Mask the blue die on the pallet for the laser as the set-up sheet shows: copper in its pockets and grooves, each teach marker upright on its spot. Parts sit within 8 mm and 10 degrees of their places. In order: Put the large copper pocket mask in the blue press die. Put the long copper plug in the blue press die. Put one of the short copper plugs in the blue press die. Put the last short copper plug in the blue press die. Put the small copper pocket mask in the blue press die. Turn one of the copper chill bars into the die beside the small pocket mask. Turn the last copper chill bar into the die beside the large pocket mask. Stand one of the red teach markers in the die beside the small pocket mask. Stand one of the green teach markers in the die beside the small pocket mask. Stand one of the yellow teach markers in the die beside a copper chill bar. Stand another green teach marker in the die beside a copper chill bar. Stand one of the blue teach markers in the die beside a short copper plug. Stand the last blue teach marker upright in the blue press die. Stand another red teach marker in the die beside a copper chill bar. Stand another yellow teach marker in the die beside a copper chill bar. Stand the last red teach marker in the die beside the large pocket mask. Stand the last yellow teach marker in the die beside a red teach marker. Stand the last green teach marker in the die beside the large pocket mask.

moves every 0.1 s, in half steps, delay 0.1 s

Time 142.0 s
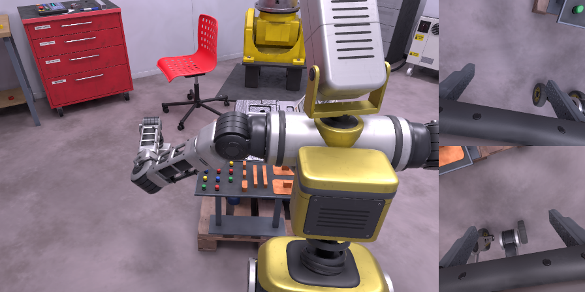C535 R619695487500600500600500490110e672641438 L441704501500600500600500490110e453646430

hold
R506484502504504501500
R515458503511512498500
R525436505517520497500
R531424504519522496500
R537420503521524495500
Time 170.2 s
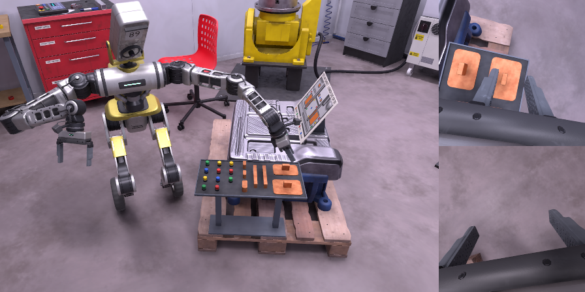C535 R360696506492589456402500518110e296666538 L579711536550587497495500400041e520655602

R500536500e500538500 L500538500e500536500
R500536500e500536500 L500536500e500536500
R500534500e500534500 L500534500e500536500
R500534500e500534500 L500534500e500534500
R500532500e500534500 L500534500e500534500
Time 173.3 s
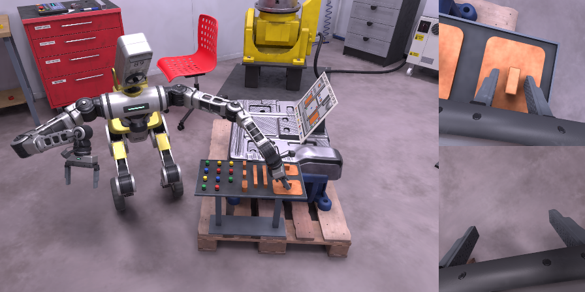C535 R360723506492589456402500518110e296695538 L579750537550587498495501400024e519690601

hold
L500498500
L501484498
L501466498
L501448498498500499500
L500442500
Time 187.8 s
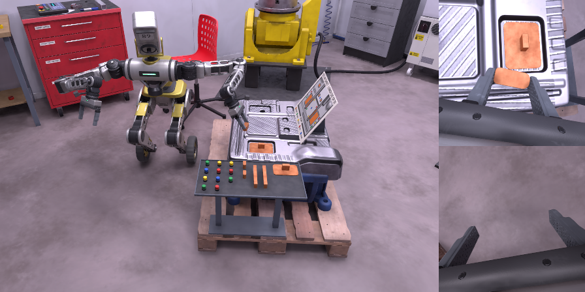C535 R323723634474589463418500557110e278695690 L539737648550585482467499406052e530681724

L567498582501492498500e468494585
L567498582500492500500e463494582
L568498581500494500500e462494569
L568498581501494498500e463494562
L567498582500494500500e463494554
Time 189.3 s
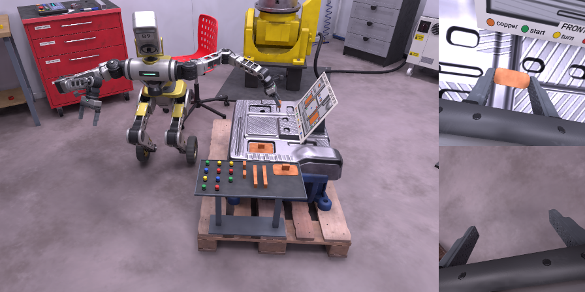C535 R323723634474589463418500557110e278695690 L596738717551585492485500401052e509679762

L565498581499494497500
L563500582501494498500
L558514574501494498500
L549534563501494498500
L529550535
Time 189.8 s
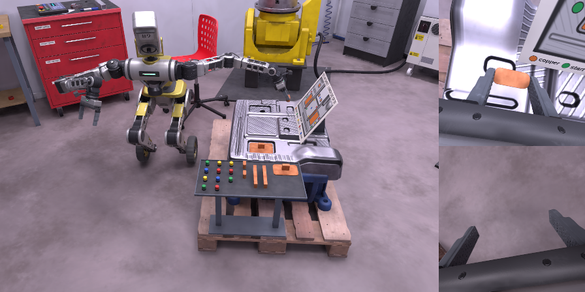C535 R323723634474589463418500557110e278695690 L613741739553585494490500400052e513685758

L510554510
L503536499
hold
hold
hold
hold
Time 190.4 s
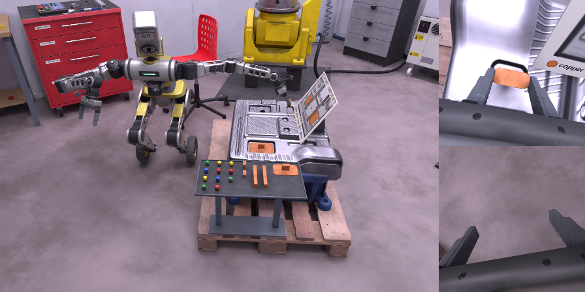C535 R323723634474589463418500557110e278695690 L615750742553585495491500400052e516691753

hold
hold
L500496500
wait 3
L504516501
L509536501
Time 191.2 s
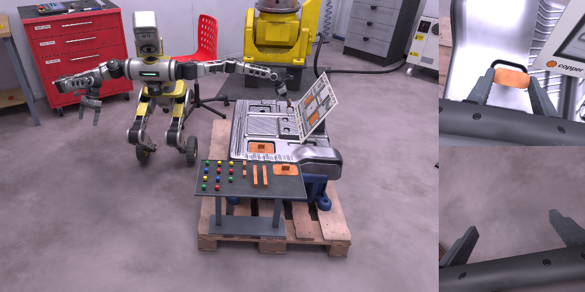C535 R323723634474589463418500557110e278695690 L616750742553585495491500400052e516691753

L510540500
L508532498
L506524499
L504516498
hold
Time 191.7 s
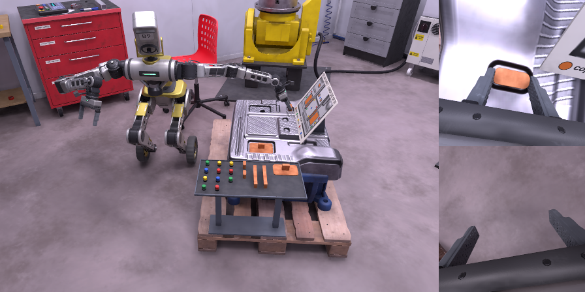C535 R323723634474589463418500557110e278695690 L618760742553585495491500400052e518697748

L500502500
hold
hold
L500500500
hold
hold
hold
L500498500
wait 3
L500500500500500500515
L500500500500500500511
hold
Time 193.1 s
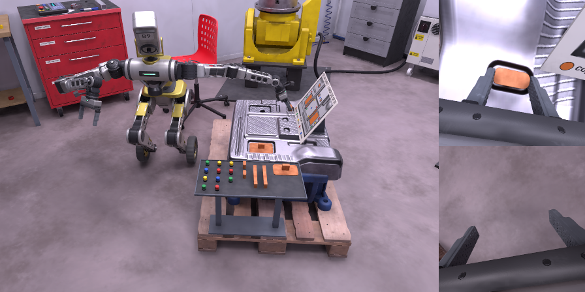C535 R323723634474589463418500557110e278695690 L618760742553585495491500400059e519698747

hold
L497496501
L489476502
L479454502
L470430501
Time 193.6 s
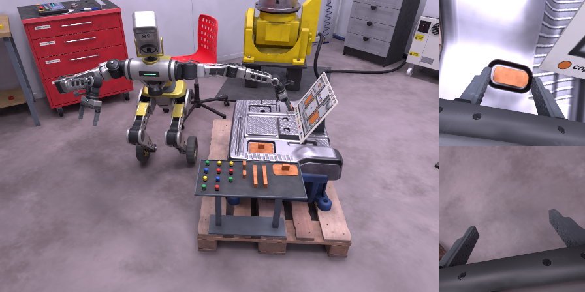C535 R323723634474589463418500557110e278695690 L617758742553585495491500400063e517696750

L461422493499502502496
L449436468499504502500
L440460439501506503500
L438480421501508503500
L439494412499510504500
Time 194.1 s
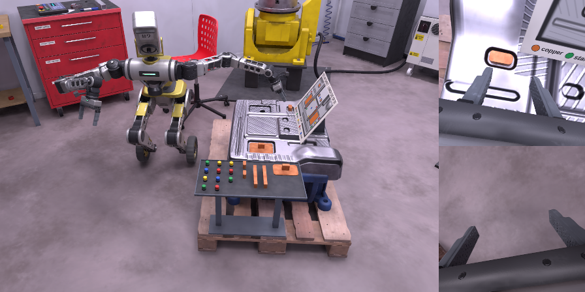C535 R323723634474589463418500557110e278695690 L605741735552585494488500401059e509684762

L439500412499510504500
L437500411501508503500
L436500413501508503500
L437500411499510502500
L436498413498510503500
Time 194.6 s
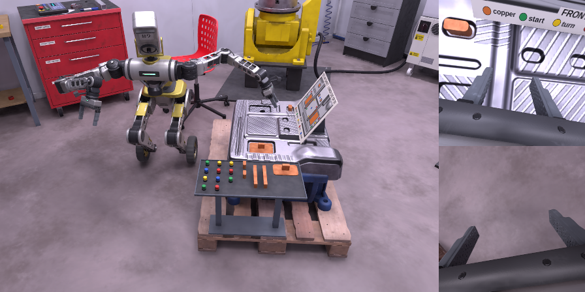C535 R323723634474589463418500557110e278695690 L587740711549586491480501402059e507678763

L435498414499508504500
L434498416501508503500e521502480
Re500500500 L434500416501510503500
L434500416501510503500e529498464
L433498418501508503500e532496461
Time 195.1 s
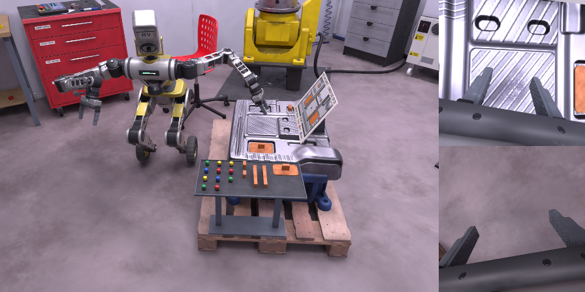C535 R323723634474589463418500557110e278694690 L569739687547587486472500404059e512678758

L430498418501508503500e534502458
L430500418501508503500e537504446
L429500420501508503500e537504438
L429498422501510503500e535506432
L428498421501510503500e534508429
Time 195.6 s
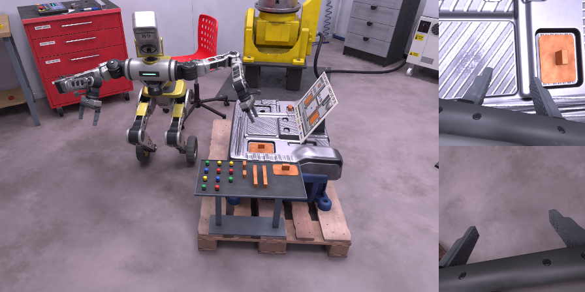C535 R323723634474589463418500557110e278695690 L550739665544588484465500406059e522678745

L428498421501508503500e532510418
L428498421501508503500e528508413
L427500423501510503500e521508405
L426500425501510503500e516508402
L424498426501508503500e509508399
